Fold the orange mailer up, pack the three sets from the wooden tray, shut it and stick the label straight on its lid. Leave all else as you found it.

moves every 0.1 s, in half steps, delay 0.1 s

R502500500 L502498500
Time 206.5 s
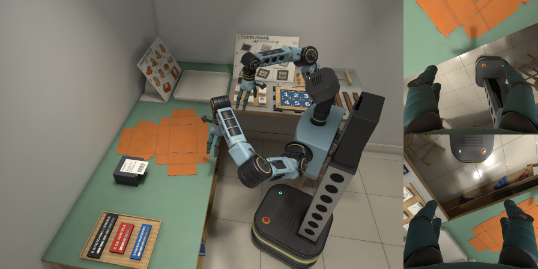C543 R552705529500600500445500416112t519434631i519566631m481566631r481434631e624660555 L514716463500600500555500584112t519566631i519434631m481434631r481566631e541682395

R502496500 L502494502
R502486502e498488500 L502486502e500486502
R504472501e498474500 L504472501e500472502
R504456501e500458500 L504456499e500458500
R504442499e498450498 L504442499e500448502
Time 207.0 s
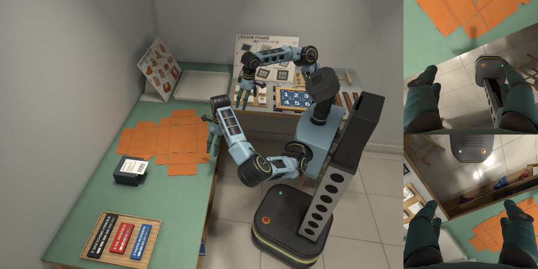C543 R552704529500600500445500416112t519434631i519566631m481566631r481434631e624658555 L514714463500600500555500584112t519566631i519434631m481434631r481566631e541680395

R502432500e497446496 L502432500e501442504
R502434500e498444498 L502434502e499440504
R502440502e498444500 L502438502e498440502
R504442501e498442500 L504442501e498442500
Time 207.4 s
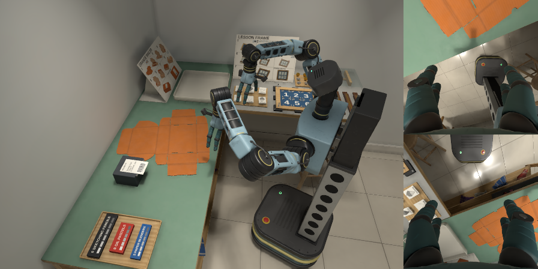C543 R552694529500600500445500416112t519434631i519566631m481566631r481434631e624650554 L514705463500600500555500584112t519566631i519434631m481434631r481566631e541672395

R504444501e498442500 L504442499e500442500
R504442499e498442500 L504442499e500442500
R502440500e498442500 L502438500e500440502
R502440500e498442500 L502438500e498440502
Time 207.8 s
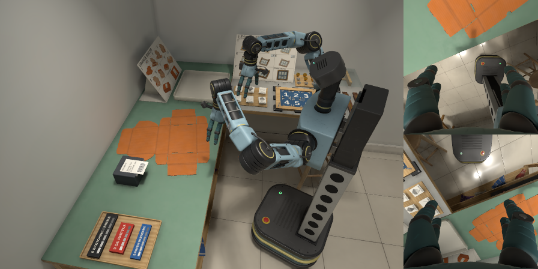C543 R552685529500600500445500416112t519434631i519566631m481566631r481434631e624641554 L514695463500600500555500584112t519566631i519434631m481434631r481566631e541662395

R502440502e498442500 L502438502e498440502
R504440501e498442500 L502440502e498442502
R504440501e498442500 L504440501e500442502
R504442499e498444500 L504442499e500442500
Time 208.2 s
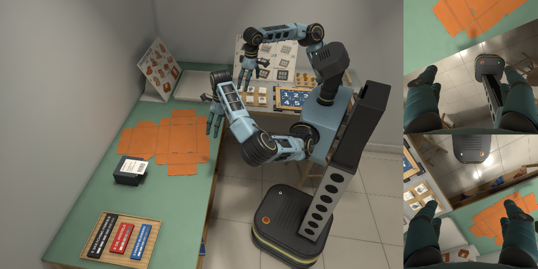C543 R552676529500600500445500416112t519434631i519566631m481566631r481434631e624631554 L514686463500600500555500584112t519566631i519434631m481434631r481566631e541653395

R504446499e498444500 L504446499e500444500
R502454500e498446502 L502454500e498448498
R502468502e498458502 L502466502e498460498
Le498476500
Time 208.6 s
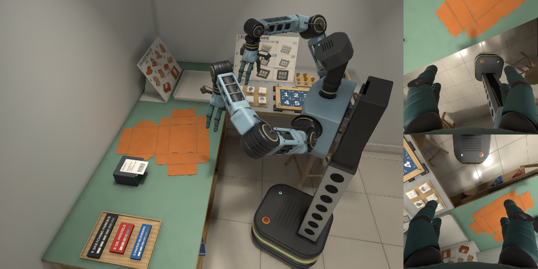C543 R552667529500600500445500416112t519434631i519566631m481566631r481434631e624622554 L514677463500600500555500584112t519566631i519434631m481434631r481566631e541644395

hold
hold
hold
R504498499 L504498499
R501502492492496501500
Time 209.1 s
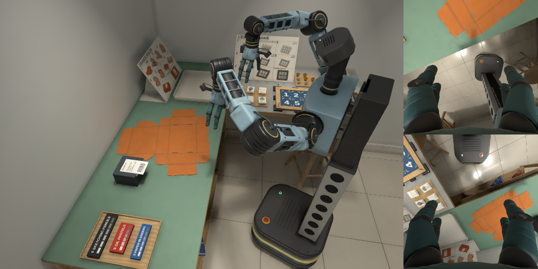C543 R552665530500600500445500416112t519434631i519566631m481566631r481434631e624619555 L514675463500600500555500584112t519566631i519434631m481434631r481566631e541641395

R495510478480486503500
R488520459463474507500e490518528
R479526436443462514500e490528542
R470524415422454523500e488540556
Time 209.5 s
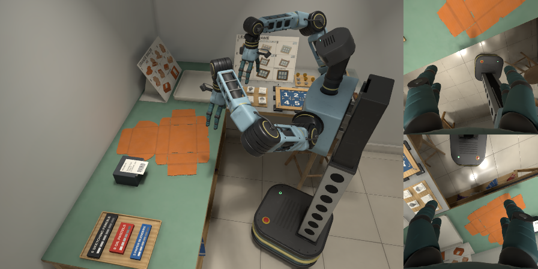C543 R551666526499600492450492414112t519434631i519566631m481566631r481434631e623620557 L514675463500600500555500584112t519566631i519434631m481434631r481566631e541641395

R462512400404452535500e485556571
R452490400388458550500e487572583
R436462414377474563500e490588592
R417440451373498576500e498606599
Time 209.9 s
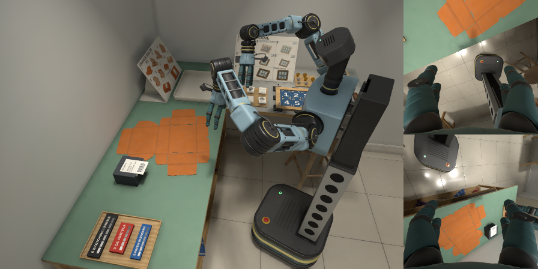C543 R545669511492584447478447419112t519434631i519566631m481566631r481434631e621628566 L514675463500600500555500584112t519566631i519434631m481434631r481566631e541641395

R394430509378530581500e508620602
R374446580394566577500e522634600
R364492654416600562500e537644594
R372570717446624534500e552650584
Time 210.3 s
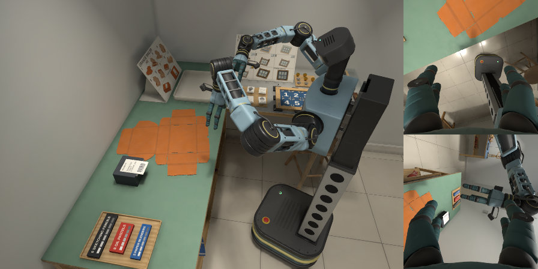C543 R528658506463525411508405470112t519434631i519566631m481566631r481434631e621644581 L514675463500600500555500584112t519566631i519434631m481434631r481566631e541641394

R406664757477634495500e568648571
R462750764508628456500e581646558
R519780744535606429500e586626541 Le498500502
R563750709553574416500e578604526
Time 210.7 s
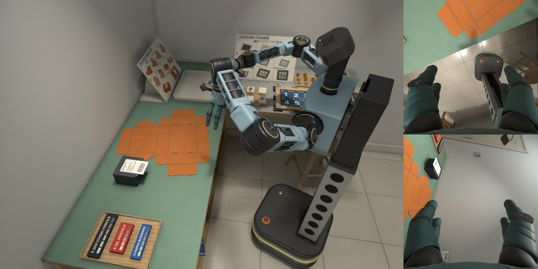C543 R510674543413503451504401486112t519434631i519566631m481566631r481434631e631667593 L514675463500600500555500584112t519566631i519434631m481434631r481566631e541641394

R594698673562540411500e569578515
R621654633562506409500e558556508
R642624595552478410500e553542505
R660598561539454414500e547538502
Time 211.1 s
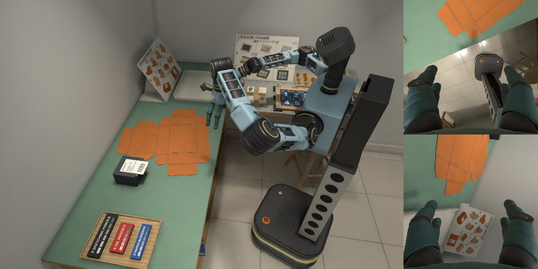C543 R521711574415551489455418465112t519434631i519566631m481566631r481434631e643681597 L514675463500600500555500584112t519566631i519434631m481434631r481566631e541641394

R666572534526438422500e544530500 L502498500
R665548512513428434500e540526499
R655526499503424445500e538518499
R640510493496426456500e530516498
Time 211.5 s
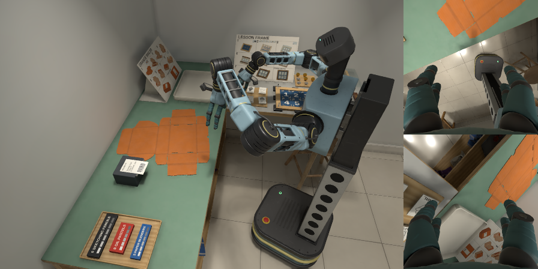C543 R546725582448584483440450437112t519434631i519566631m481566631r481434631e651686597 L514675463500600500555500584112t519566631i519434631m481434631r481566631e541641394

R622498489491434467500e526510498
R597492489489444475500e518512498
R574492492490458483500
R546492496492472489500
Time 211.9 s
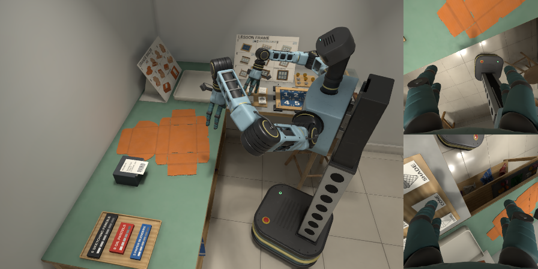C543 R567726580475591466457459420112t519434631i519566631m481566631r481434631e656688597 L514675463500600500555500584112t519566631i519434631m481434631r481566631e541641395

R526496496
hold
hold
hold
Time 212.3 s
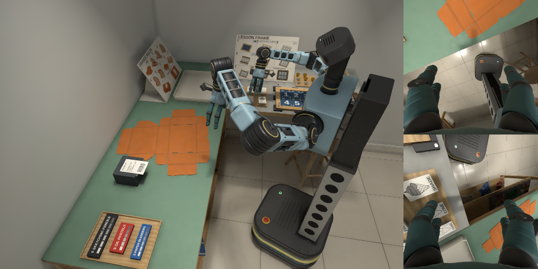C543 R573726580484591461465458416112t519434631i519566631m481566631r481434631e657689596 L514675463500600500555500584112t519566631i519434631m481434631r481566631e541641395

hold
hold
hold
R502498498
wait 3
R502498500
L505504507504500497500
L511514523509500493500
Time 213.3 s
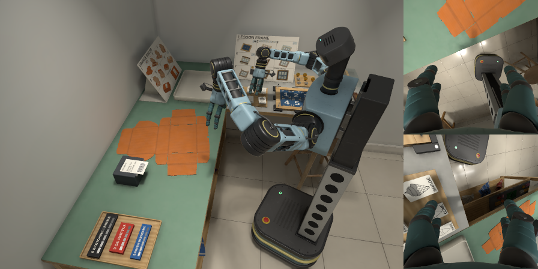C543 R573726579484591461465458416112t519434631i519566631m481566631r481434631e657689597 L514675463500600500555500584112t519566631i519434631m481434631r481566631e541641395

L523526547516498486500
L534540572527496476500
L550550600536490467500
L567554622546484453500
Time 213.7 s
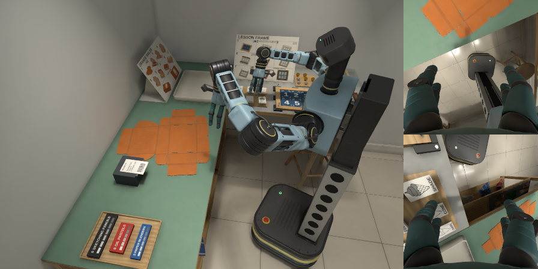C543 R573725579484591461465458416112t519434631i519566631m481566631r481434631e657688597 L518679471509599509553488584112t519566631i519434631m481434631r481566631e540642396

L584552642552476440500
L594542657558464423500
L597528664558450409500
L590512667554434394500e457570526
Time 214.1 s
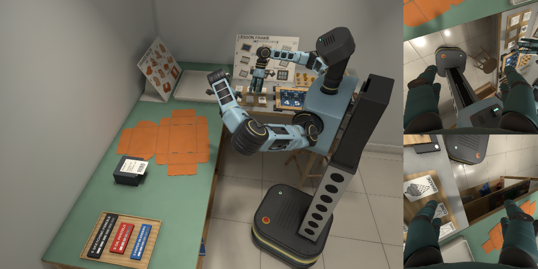C543 R573725579484591461465458416112t519434631i519566631m481566631r481434631e657688597 L532687495536585537532451581112t519566631i519434631m481434631r481566631e534647400

L569502662546418379500e459580524
L533500653536402366500e462594519
R502498498 L491514637520388354500e468602517
L449542614505378346500
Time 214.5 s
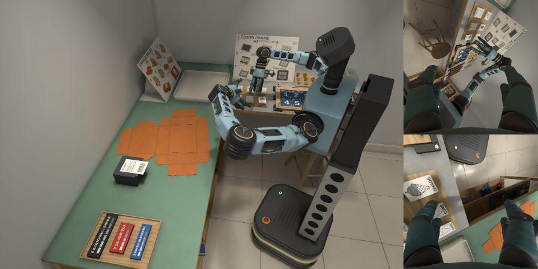C543 R573725580484591461465458416112t519434631i519566631m481566631r481434631e657689597 L543687522553541574459436565112t519566631i519434631m481434631r481566631e528657405

L417576584489372344500
L400606554477372350500
L398622522469374361500e499606506
L410620494461382376500e503596510
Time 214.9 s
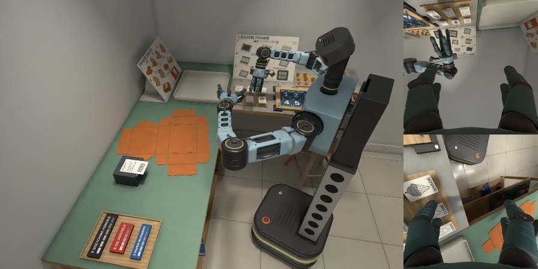C543 R573725579484591461465458416112t519434631i519566631m481566631r481434631e657689597 L530697537515516598401502515112t519566631i519434631m481434631r481566631e524673407

L433608471453396391500e507588507
L465594450444414405500e509580509
L499580432440434413500e512572511
L533570417436454420500e515568508
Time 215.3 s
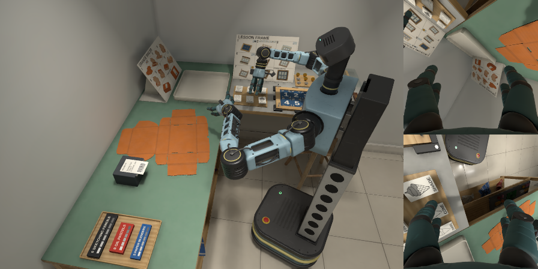C543 R573725579484591461465458416112t519434631i519566631m481566631r481434631e657688597 L518714533478543588427552456112t519566631i519434631m481434631r481566631e525687408

L558556407435470426500e515560506
L575544401438486434500e517554506
L581530400443498441500e517548504
L579518402449506449500e516544502
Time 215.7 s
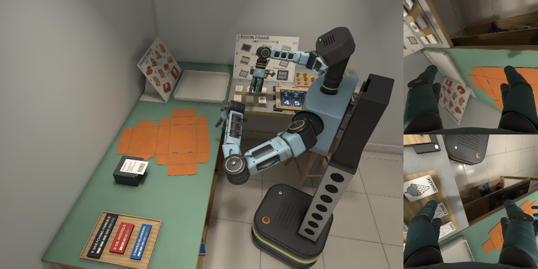C543 R573725579484591461465458416112t519434631i519566631m481566631r481434631e657688597 L526724518488576564458554427112t519566631i519434631m481434631r481566631e527697409

L573508411456512458500e514536502
L560502423465512466500e513528504
L546498439474512473500e510522501
L530498457483508482500e508516499
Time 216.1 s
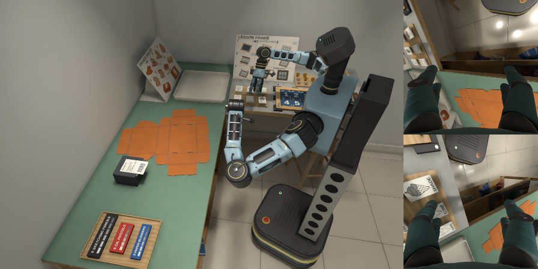C543 R573725579484591461465458416112t519434631i519566631m481566631r481434631e657688597 L537726505509589545466545418112t519566631i519434631m481434631r481566631e530702408

L519498475490506489500
hold
hold
hold
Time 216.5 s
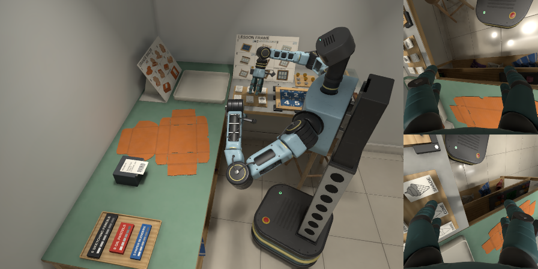C543 R573725579484591461465458416112t519434631i519566631m481566631r481434631e657689597 L540726500516590540466543416112t519566631i519434631m481434631r481566631e531704408

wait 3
L502498498
hold
hold
B503501504
B513502517
B524504532
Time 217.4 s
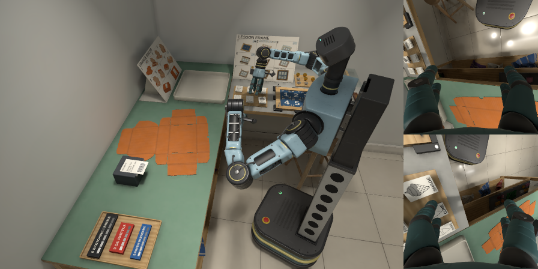C543 R573725579484591461466458416112t519434631i519566631m481566631r481434631e656689597 L540725500516591539466543416112t519566631i519434631m481434631r481566631e531704407

B530506539
B525505533
B514502518
B510501514
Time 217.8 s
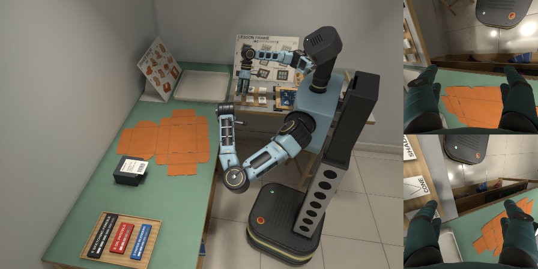C543 R551726577489591459474458413112t519434631i519566631m481566631r481434631e634689602 L526726495513591541475543413112t519566631i519434631m481434631r481566631e527704402

B519501525
B531502541
B536502547
B531502540
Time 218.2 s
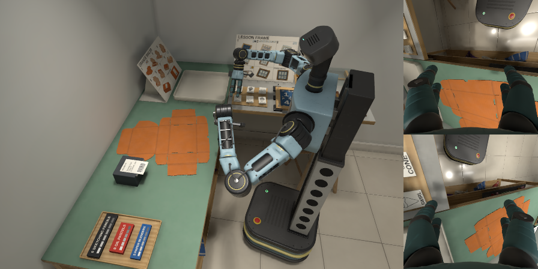C543 R539725574490591459481458411112t519434631i519566631m481566631r481434631e617689606 L521725490508591542481542412112t519566631i519434631m481434631r481566631e526704398

B518501524
B510500513
B514499519
L504498499 B527498535
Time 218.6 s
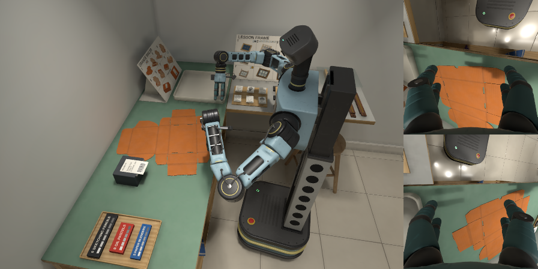C543 R520725570495591458488458410112t519434631i519566631m481566631r481434631e598688608 L509726485506590542489543410112t519566631i519434631m481434631r481566631e524704393

B537497548
B539497549
B532497540
B518498522
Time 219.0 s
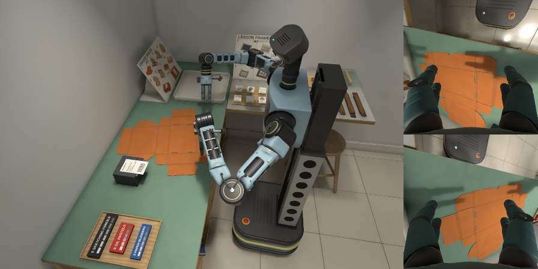C543 R496726564500591458499458409112t519434631i519566631m481566631r481434631e569689611 L496726478501591542500542409112t519566631i519434631m481434631r481566631e523704388

hold
hold
hold
hold
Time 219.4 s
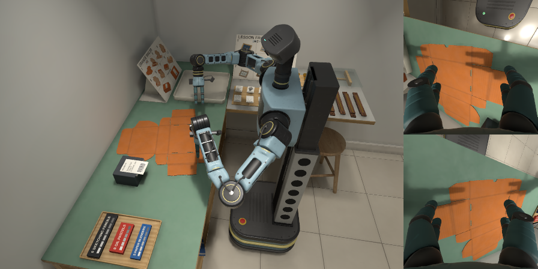C543 R491725561501591458503458409112t519434631i519566631m481566631r481434631e560688611 L494725475498590543503543410112t519566631i519434631m481434631r481566631e523704386

hold
hold
hold
hold
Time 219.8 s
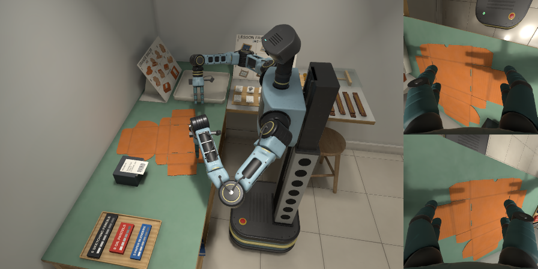C543 R490726561502591458503458409112t519434631i519566631m481566631r481434631e560689611 L493726475499591543503543410112t519566631i519434631m481434631r481566631e522704387

hold
hold
hold
hold
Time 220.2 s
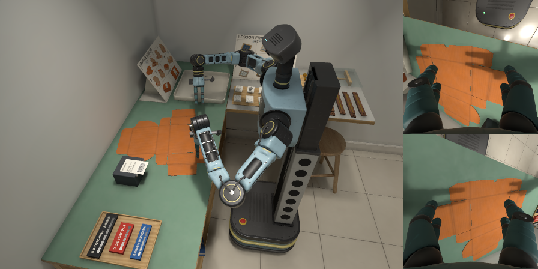C543 R490725561502591458503458409112t519434631i519566631m481566631r481434631e560689611 L493725475499590543503543410112t519566631i519434631m481434631r481566631e522704387

hold
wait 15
R502508500t500507500i500493500m500493500r500507500 L502508500t500493500i500507500m500507500r500493500
R502516500t500512500i500488500m500488500r500512500 L502518500t500488500i500512500m500512500r500488500
R504524499t500511500i500489500m500489500r500511500 L504526499t500489500i500512500m500512500r500488500
